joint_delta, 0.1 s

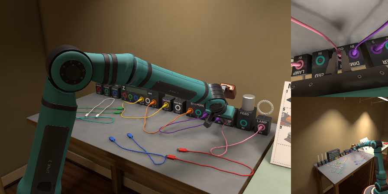R joints 8 14 100 40 31 -57, 907 -48 45, 66 24 -71, -34 94 0, 10. Camera 23 -783 561, 50 80 -34, 84 -54 -3

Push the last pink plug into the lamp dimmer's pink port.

R498505493496500506490
